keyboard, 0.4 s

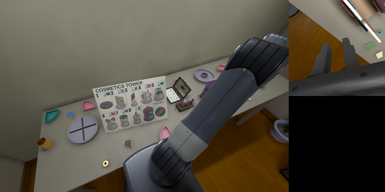R 515 478 468, 0 100 0, 19 0 98, 22. Base. Camera 760, 0 78 62, 100 0 0

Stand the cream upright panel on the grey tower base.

> d14 f19 w51 q20
